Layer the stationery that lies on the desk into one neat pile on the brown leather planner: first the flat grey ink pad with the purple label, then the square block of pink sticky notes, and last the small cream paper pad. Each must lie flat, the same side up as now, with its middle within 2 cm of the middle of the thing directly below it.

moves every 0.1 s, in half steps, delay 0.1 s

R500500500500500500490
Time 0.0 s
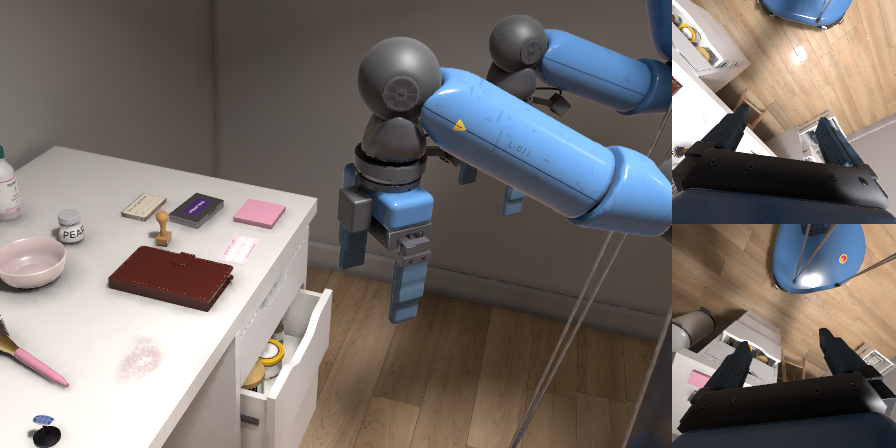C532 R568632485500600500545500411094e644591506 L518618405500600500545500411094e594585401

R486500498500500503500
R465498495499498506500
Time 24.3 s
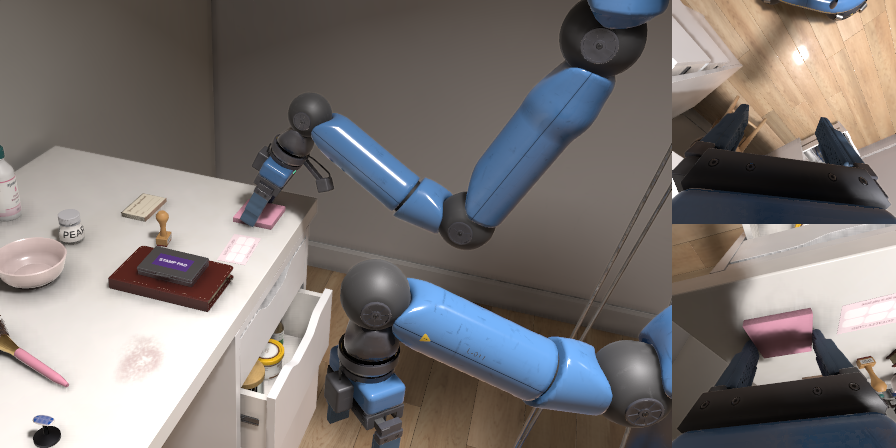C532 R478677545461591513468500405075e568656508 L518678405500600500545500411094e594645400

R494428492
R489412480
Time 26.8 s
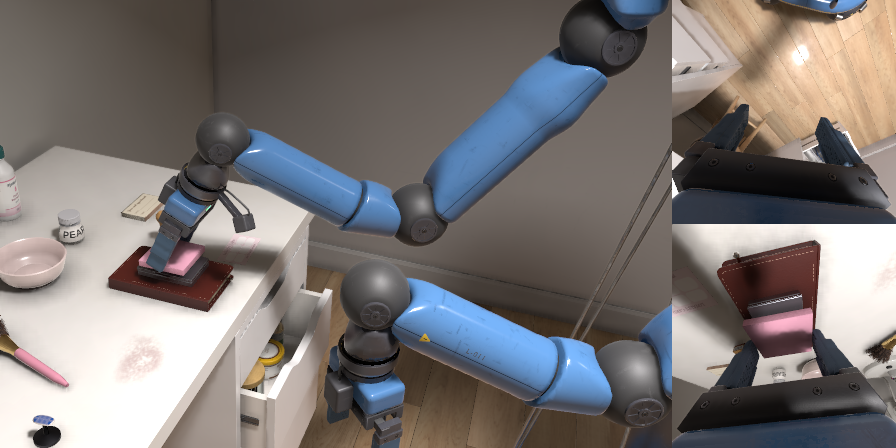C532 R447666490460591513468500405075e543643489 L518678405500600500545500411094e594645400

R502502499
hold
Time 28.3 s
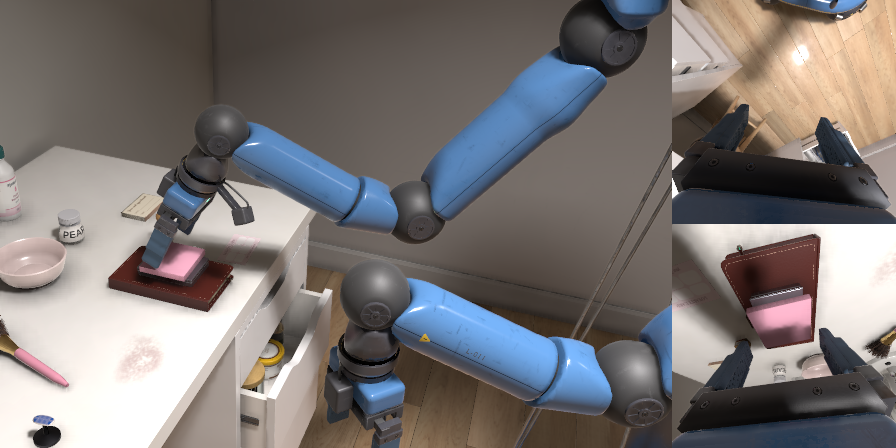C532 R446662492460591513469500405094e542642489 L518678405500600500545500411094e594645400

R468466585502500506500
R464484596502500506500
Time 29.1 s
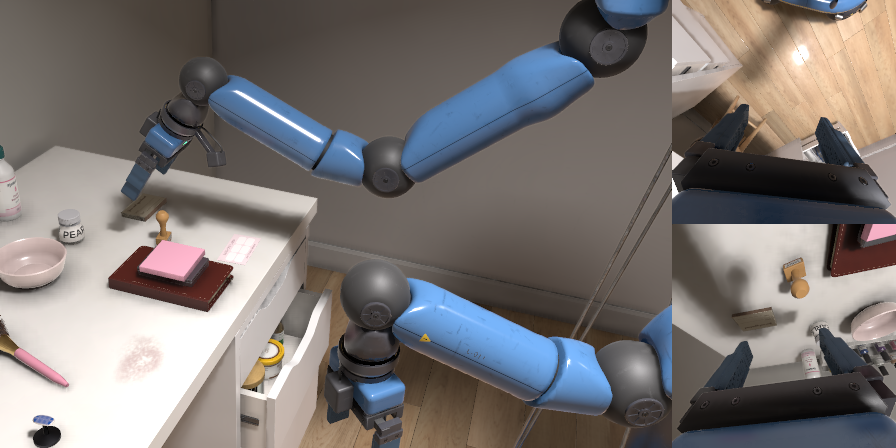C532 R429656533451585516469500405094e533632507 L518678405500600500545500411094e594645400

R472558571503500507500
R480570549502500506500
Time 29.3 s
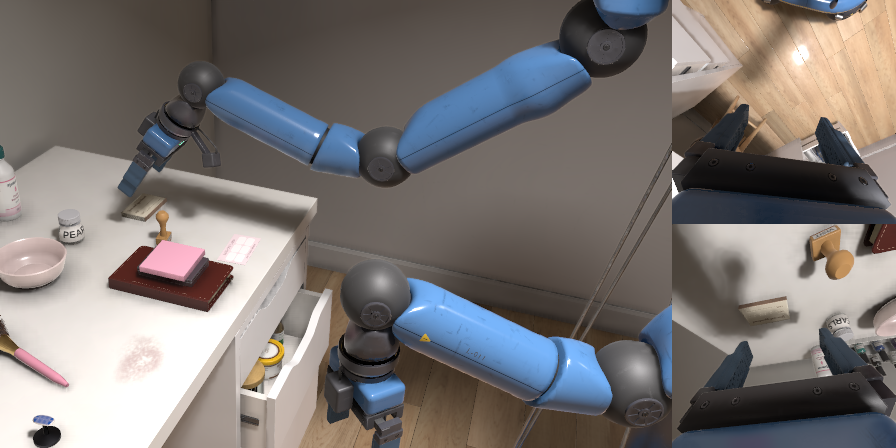C532 R425661542448584517469500405094e532630511 L518678405500600500545500411094e594645400

R490564529501500504500
R494544515
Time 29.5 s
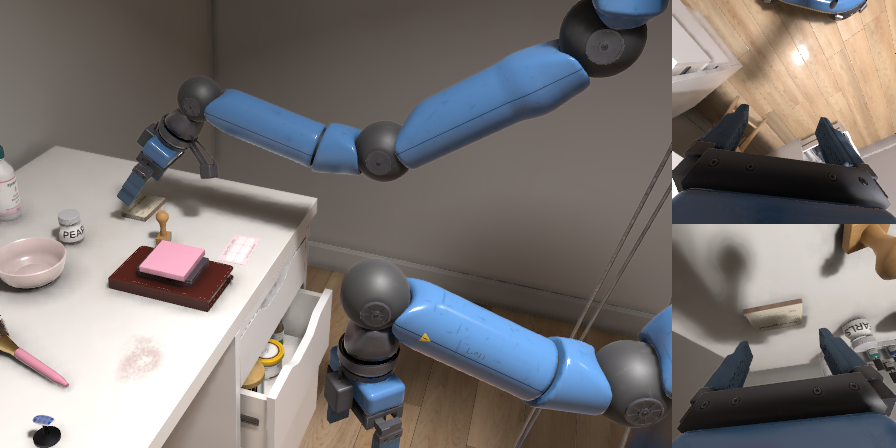C532 R424669547447583517469500405094e531628514 L518678405500600500545500411094e594645401

R498522504501500502500
hold
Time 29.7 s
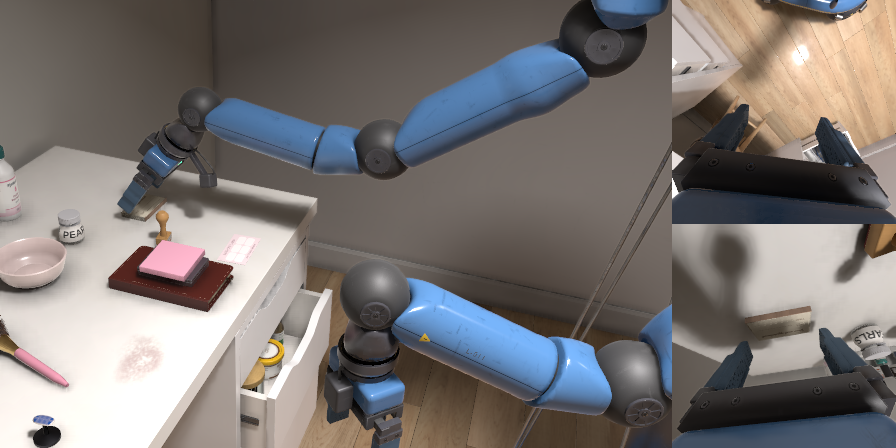C532 R423673548446582517469500405094e531628515 L518678405500600500545500411094e594645400

hold
hold
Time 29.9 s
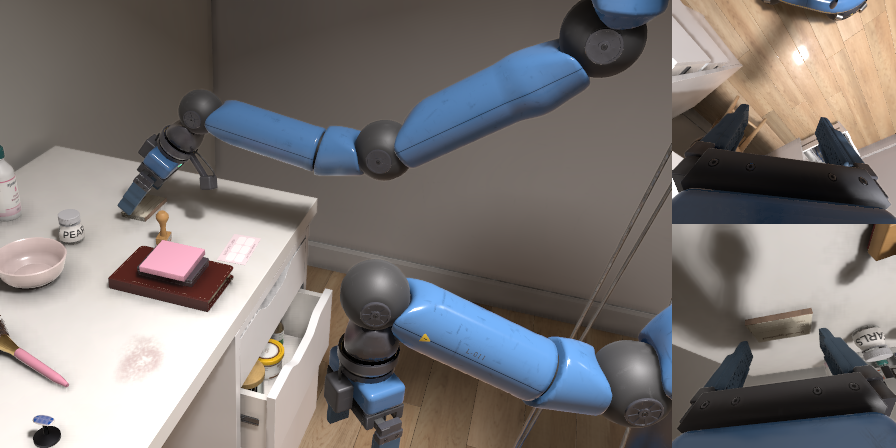C532 R423673548446582518469500405094e532628515 L518678405500600500545500411094e594645400

R499508498
R499516498
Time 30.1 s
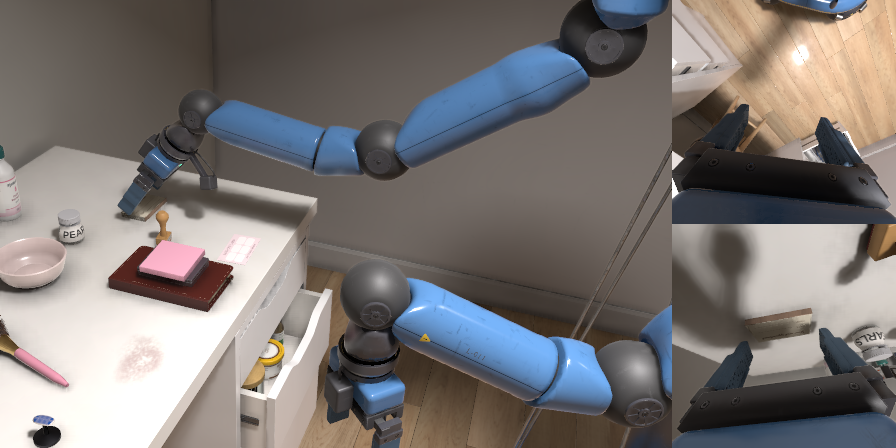C532 R423673548446582518469500405094e532628514 L518678405500600500545500411094e594645400

R499518498
R500514500
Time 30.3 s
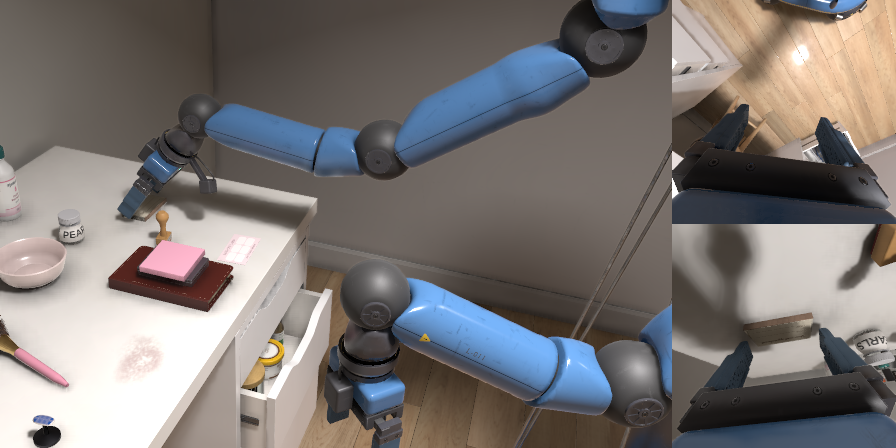C532 R423676548446582518469500405094e531628514 L518678405500600500545500411094e594645400

R500508500
hold
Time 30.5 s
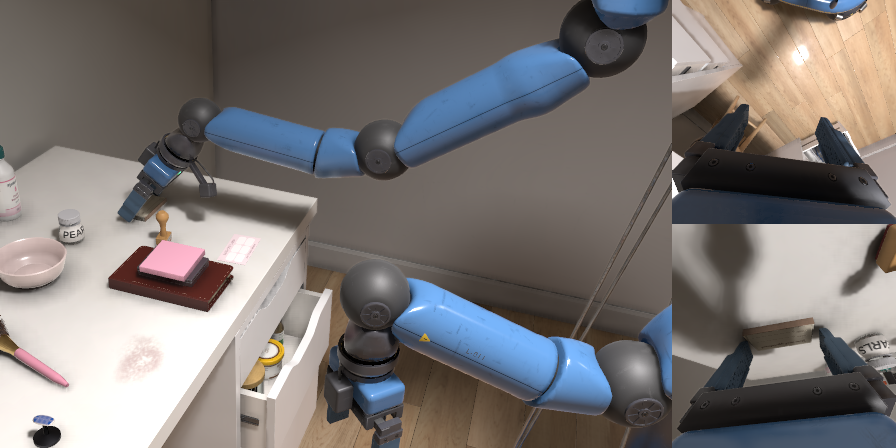C532 R423677548446582518469500405094e531628514 L518678405500600500545500411094e594645400

hold
R502498499501500502482
hold
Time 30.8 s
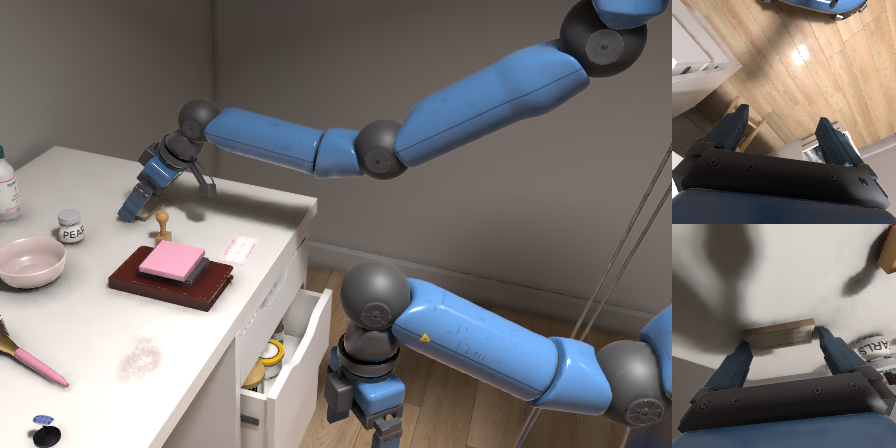C532 R423677548446582518469500405094e531628514 L518678405500600500545500411094e594645400

R500500500500500500500
hold
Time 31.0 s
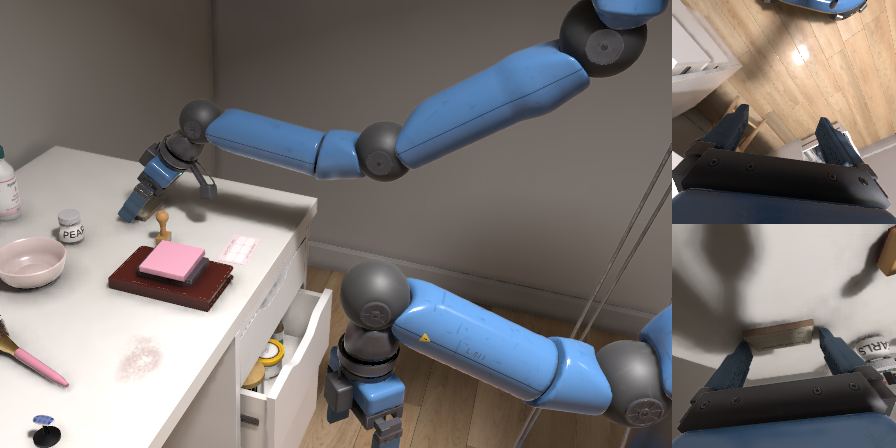C532 R423677547445582518469500405094e532629514 L518678405500600500545500411094e594645400

hold
hold
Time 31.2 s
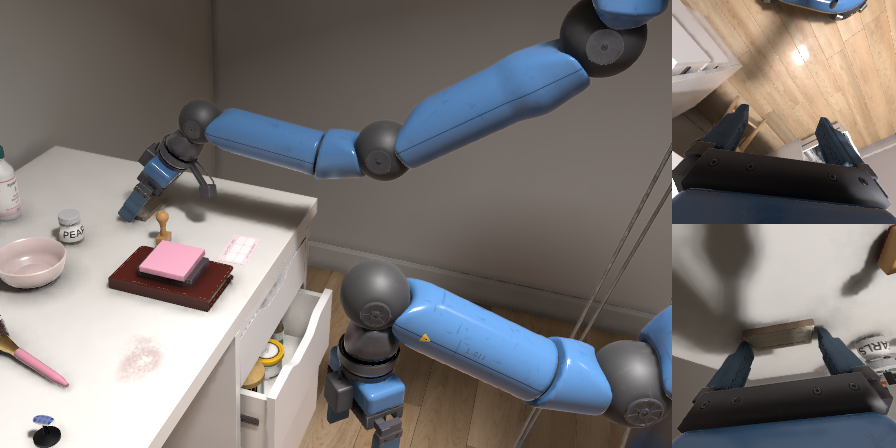C532 R423677548445582518469500405083e531628514 L518678405500600500545500411094e594645400

hold
hold
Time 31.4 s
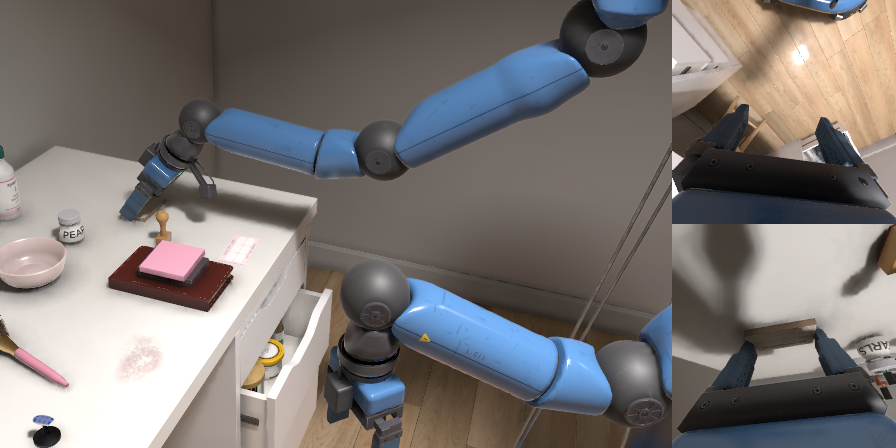C532 R423677548446582518469500405081e531628514 L518678405500600500545500411094e594645400

R500478500500500500493
R502454499500500500504
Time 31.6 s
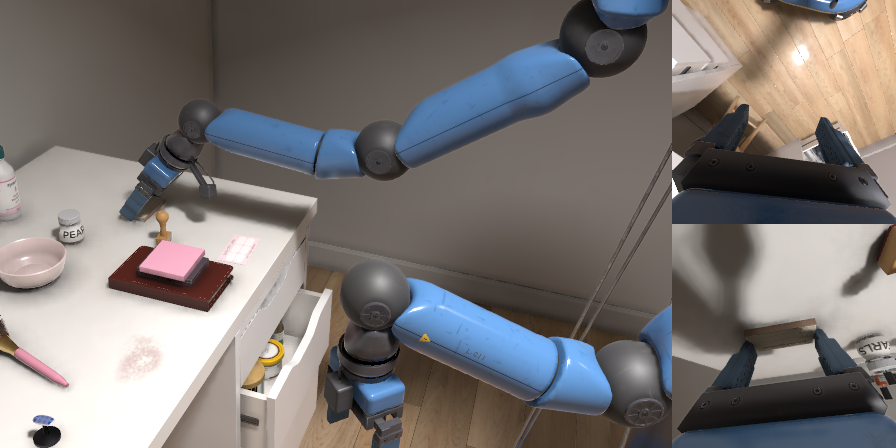C532 R423677548446582518469500405081e531628514 L518678405500600500545500411094e594645400

R504428492
R509414480
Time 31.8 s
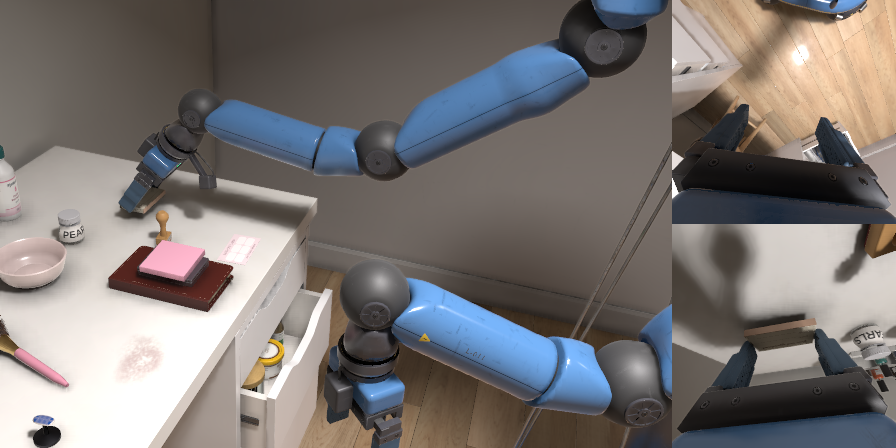C532 R423671547446582518469500405081e532628514 L518678405500600500545500411094e594645400

R519420454
R529440428
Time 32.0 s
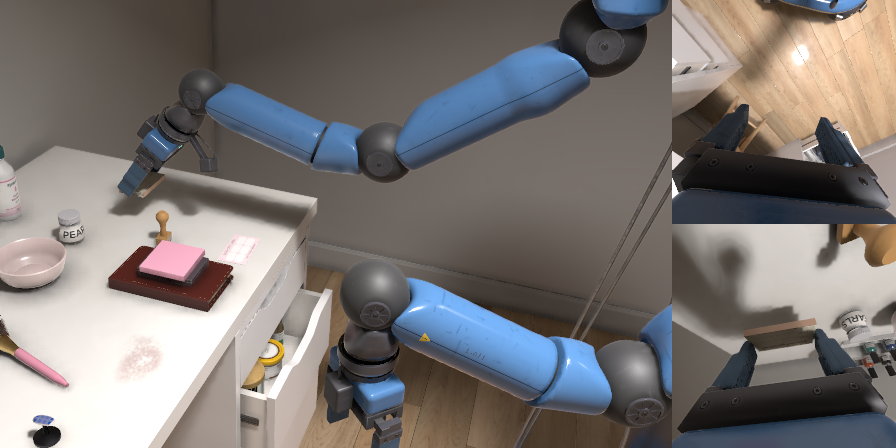C532 R424661544445582518469500405081e532629513 L518678405500600500545500411094e594645401

R536468410
R538488403
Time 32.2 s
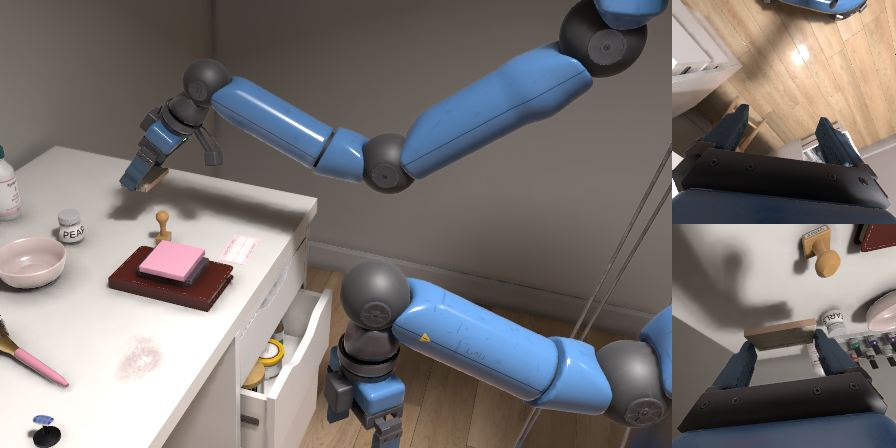C532 R428655536445582518469500405081e533632510 L518678405500600500545500411094e594645400

R540500399
R540502399
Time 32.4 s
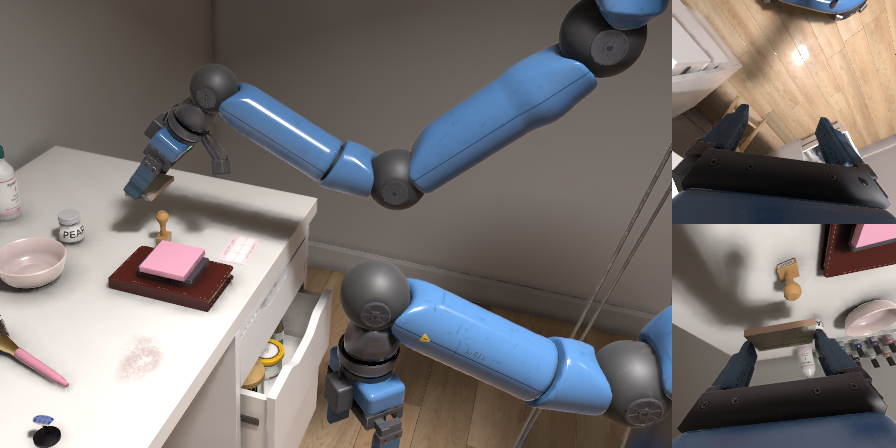C532 R432654525445582518469500405081e536636505 L518678405500600500545500411094e594645400

R540502399
R540504399
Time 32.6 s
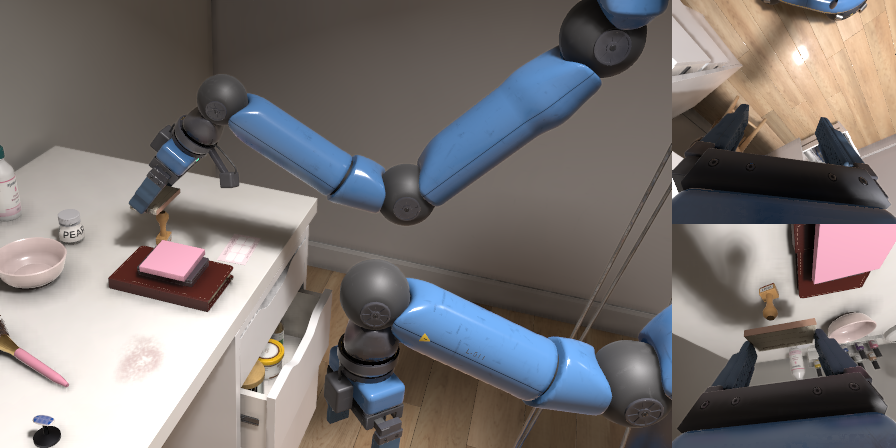C532 R436655514445582518469500405081e540640499 L518678405500600500545500411094e594645400

R539510405
R535514413
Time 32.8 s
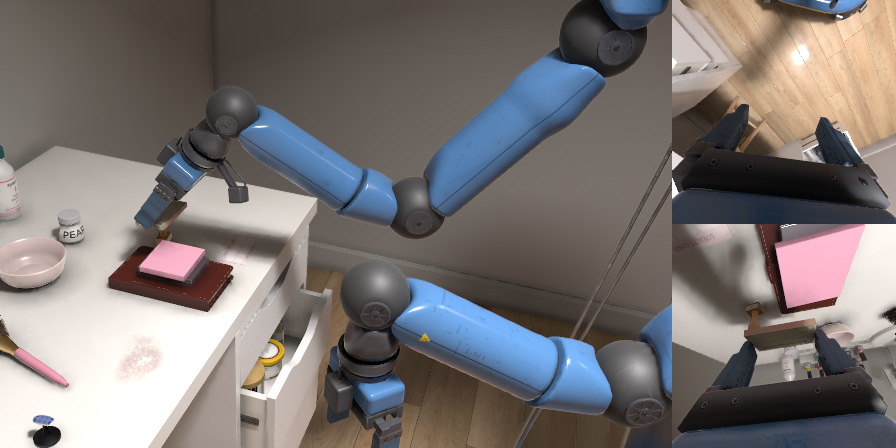C532 R441655503445582518469500405081e543643494 L518678405500600500545500411094e594645401

R526516433
R517516458
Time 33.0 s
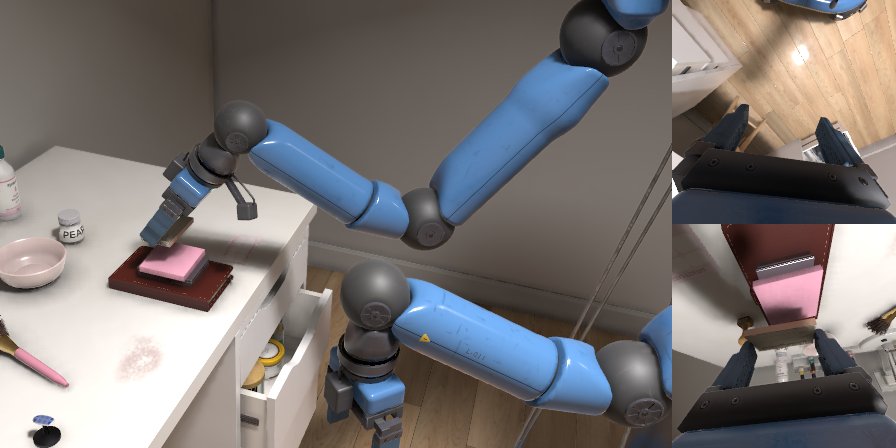C532 R445657494445582518469500405081e547646490 L518678405500600500545500411094e594645400

R508510481
hold
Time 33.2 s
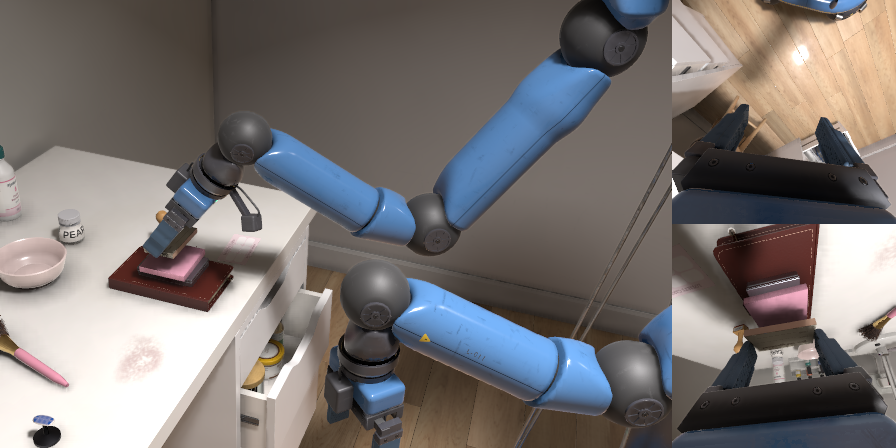C532 R446659490446582518469500405081e549647488 L518678405500600500545500411094e594645400

R500500500
hold
R500502500
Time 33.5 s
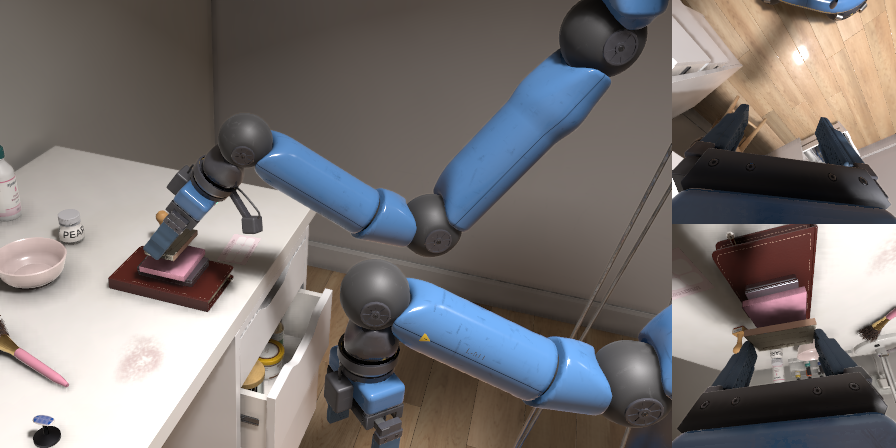C532 R446659490446582518469500405081e549647488 L518678405500600500545500411094e594645401

R500512500
R501524502
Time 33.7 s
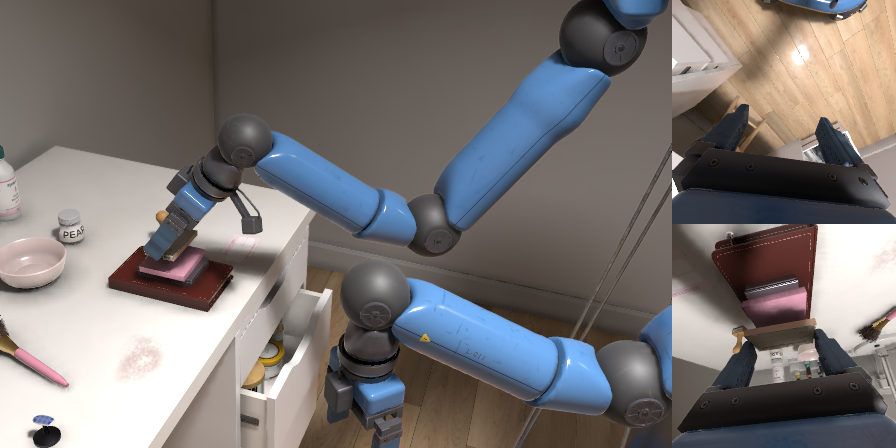C532 R446659490446582518469500405081e549647488 L518678405500600500545500411094e594645400

R501528502
R500522500
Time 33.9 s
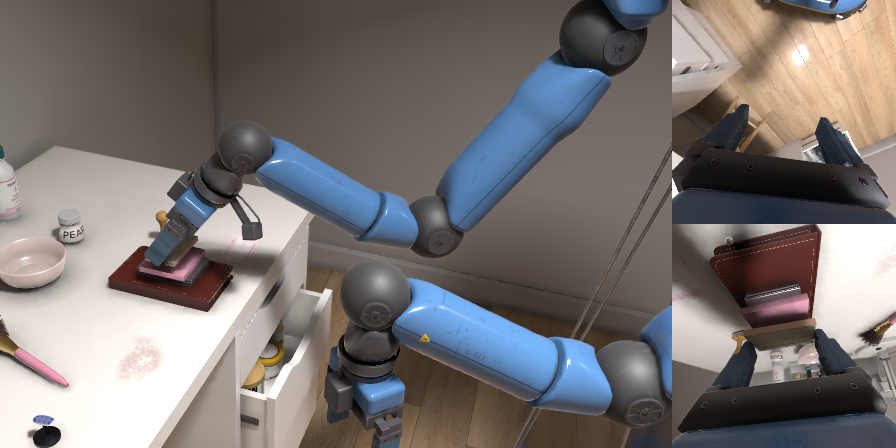C532 R446662490446582518469500405081e550648488 L518678405500600500545500411094e594645400

R500510500
R502502499
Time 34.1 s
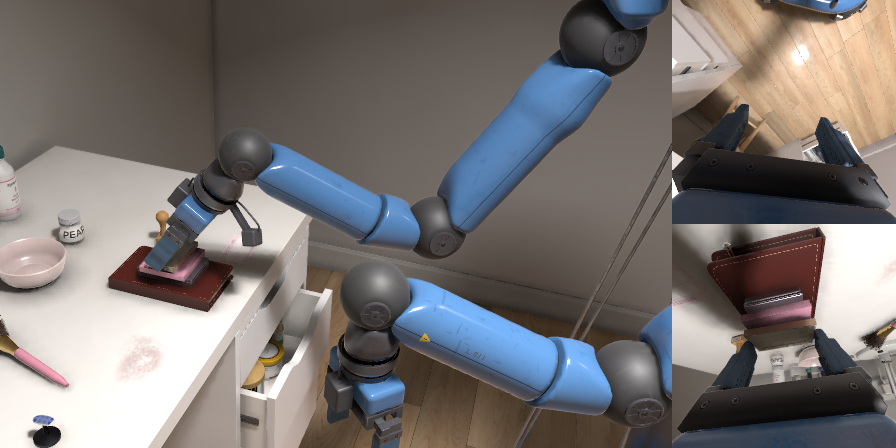C532 R446665490446582518469500405081e551648488 L518678405500600500545500411094e594645400

hold
hold
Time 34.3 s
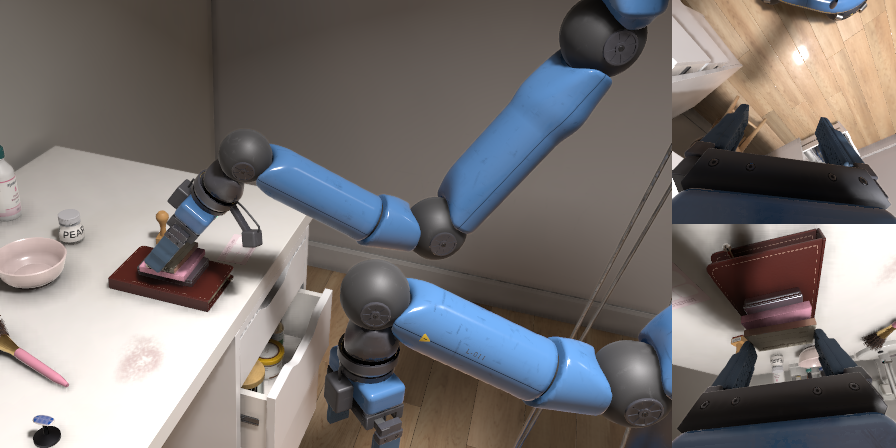C532 R446665490446582518469500405081e551648488 L518678405500600500545500411094e594645400

R500500500500500500513
hold
hold
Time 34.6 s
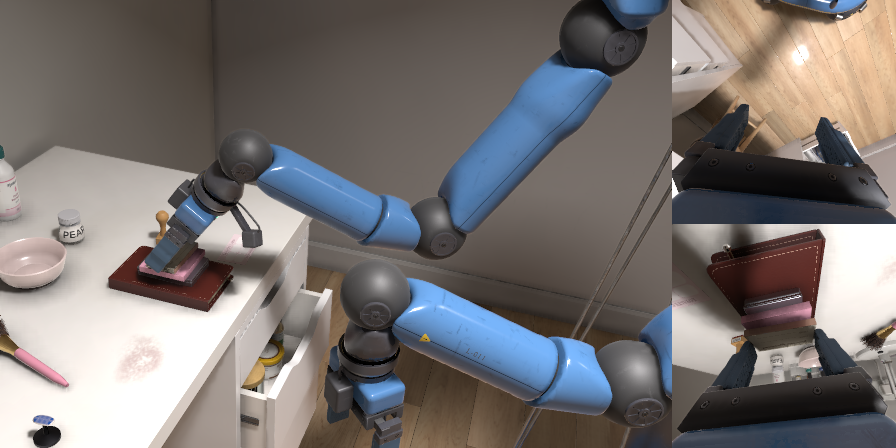C532 R446665490446582518469500405081e551648488 L518678405500600500545500411094e594645400

hold
hold
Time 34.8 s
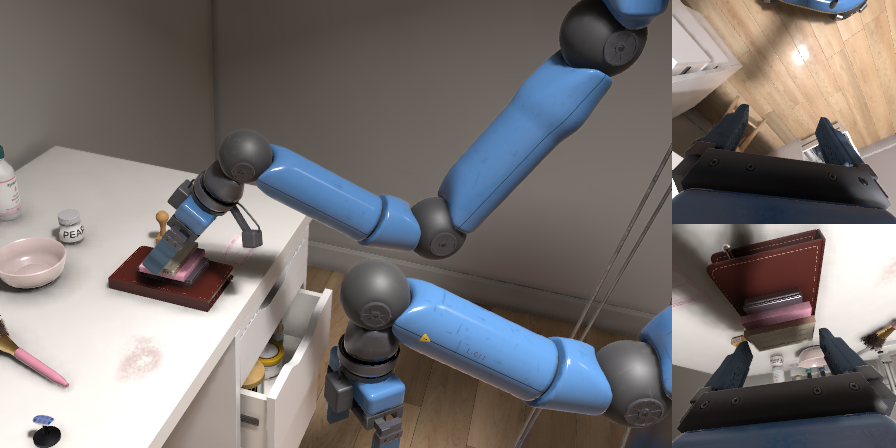C532 R446665490446582518469500405094e551648488 L518678405500600500545500411094e594645400

hold
R501480502
R504460502
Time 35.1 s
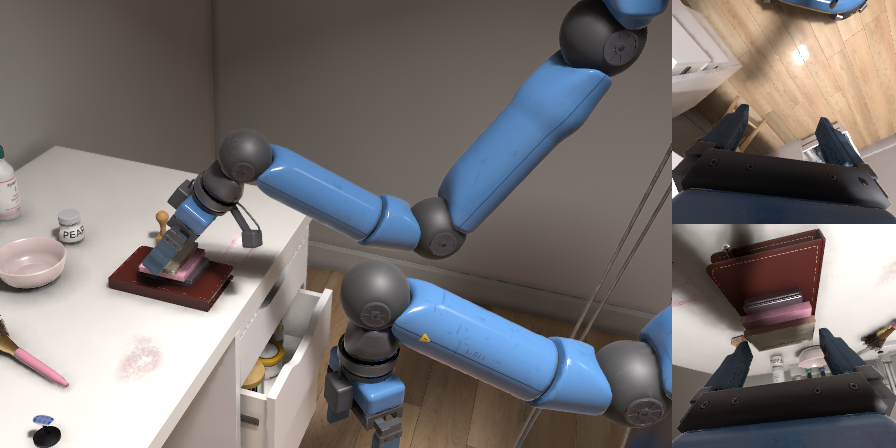C532 R446665490446582518469500405094e551648488 L518678405500600500545500411094e594645400

R520442499
R538434500
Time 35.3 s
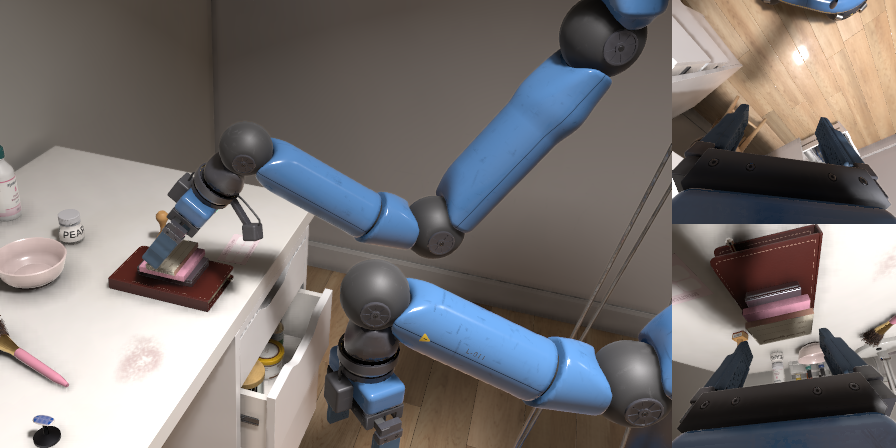C532 R446661490445582518469500405094e550648488 L518678405500600500545500411094e594645400

R560444501
R571462502
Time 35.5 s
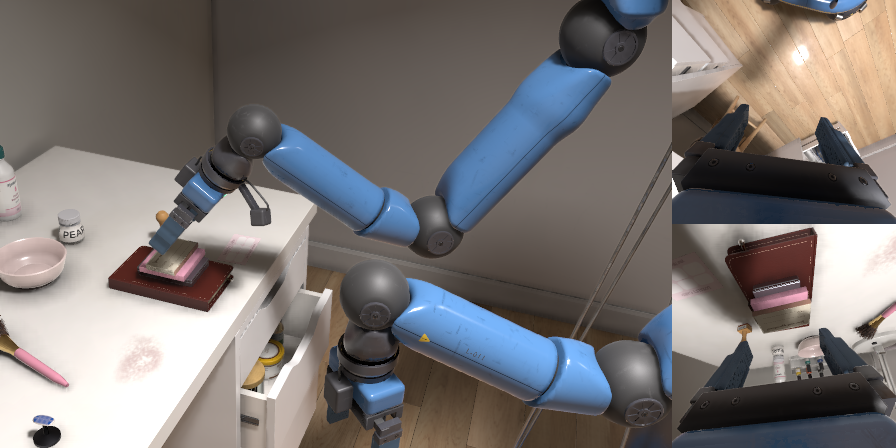C532 R450654490445582518469500405094e550648488 L518678405500600500545500411094e594645400

R561478502
R542486502
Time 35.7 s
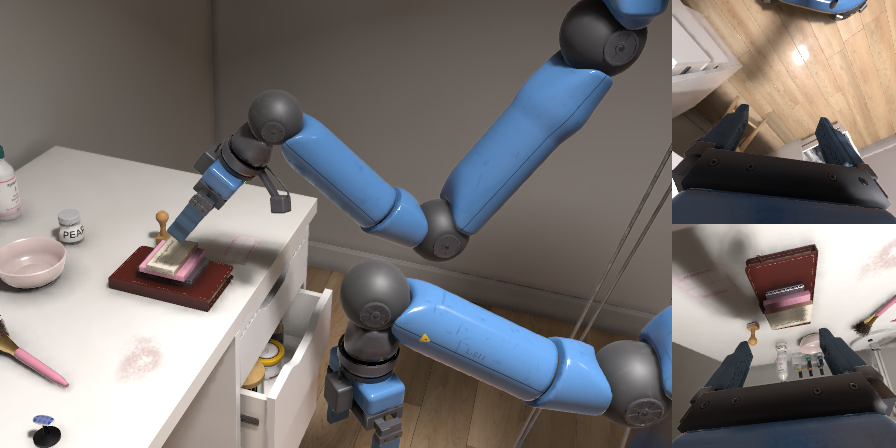C532 R458649491445582518469500405094e553650488 L518678405500600500545500411094e594645400

R521494501
hold
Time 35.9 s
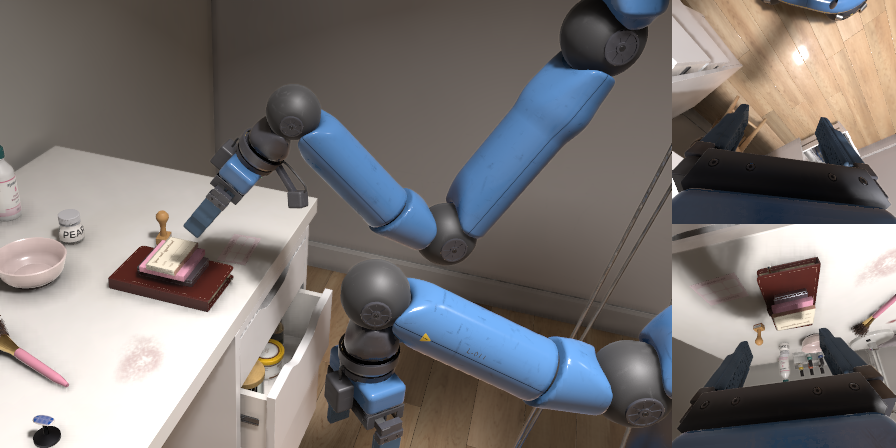C532 R463647491445582518469500405094e556651488 L518678405500600500545500411094e594645400

hold
hold
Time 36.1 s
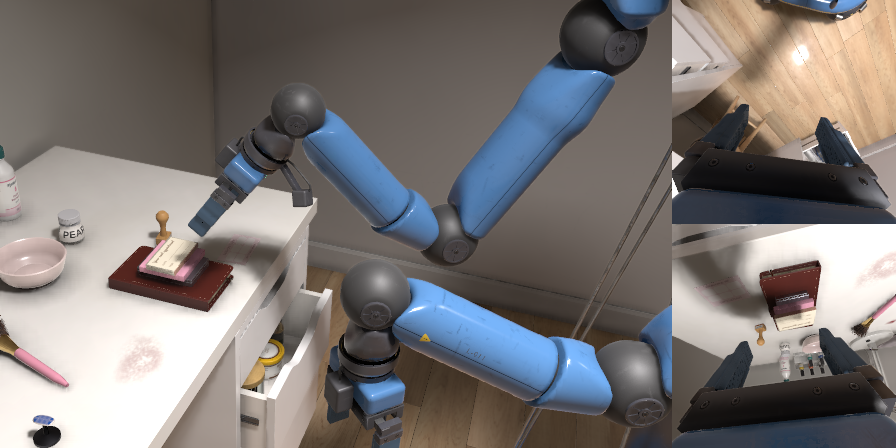C532 R464647491445582518469500405094e556651488 L518678405500600500545500411094e594645400

R500498500
hold
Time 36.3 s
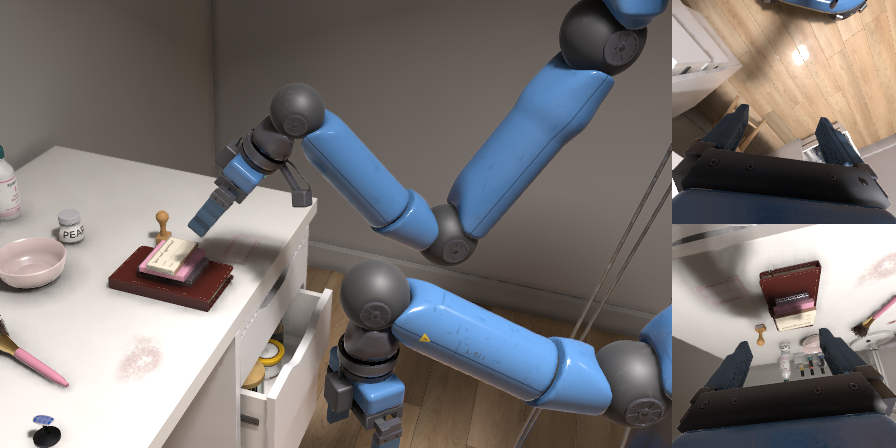C532 R464647491446582518469500405094e556651488 L518678405500600500545500411094e594645400

hold
hold
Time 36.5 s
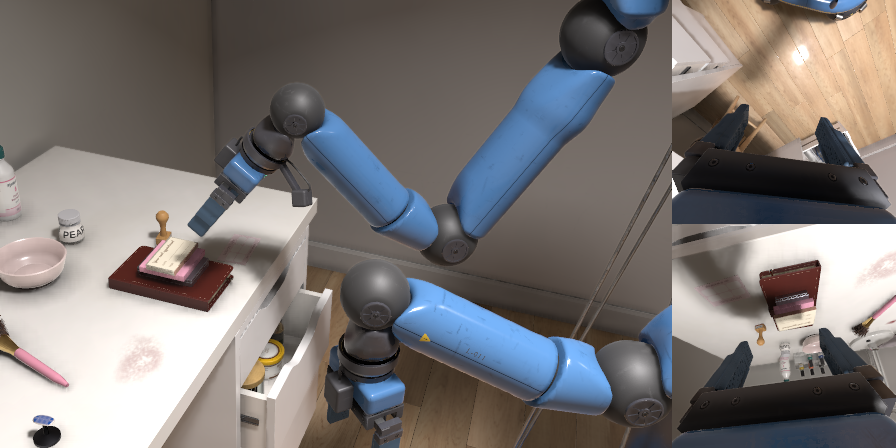C532 R464647491446582518469500405094e556651488 L518678405500600500545500411094e594645400

hold
hold
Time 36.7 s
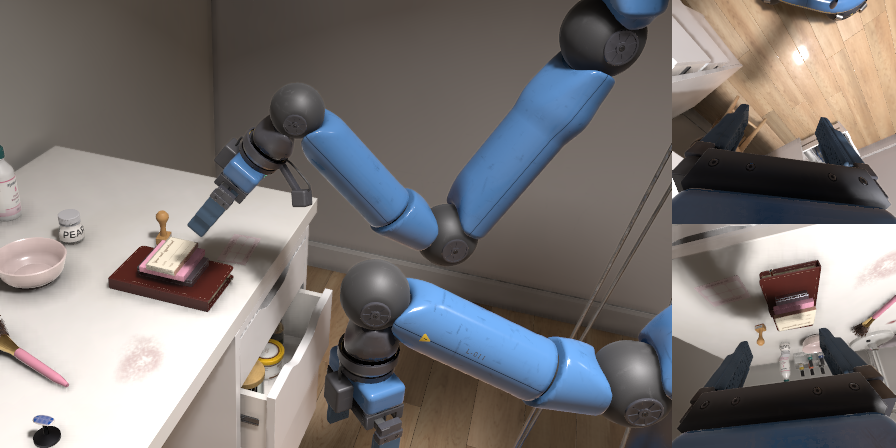C532 R464647491446582518469500405094e556651488 L518678405500600500545500411094e594645400

hold
hold
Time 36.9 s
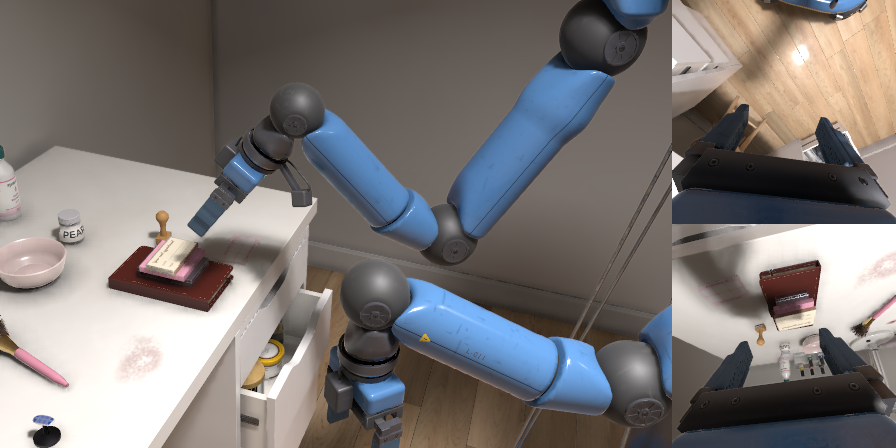C532 R464647491446582518469500405094e556651488 L518678405500600500545500411094e594645400

hold
hold
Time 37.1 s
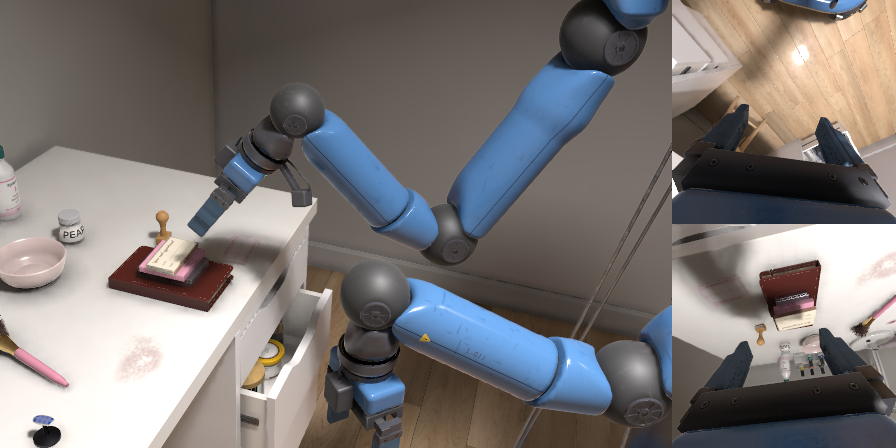C532 R464647491446582518469500405094e556651488 L518678405500600500545500411094e594645400

done
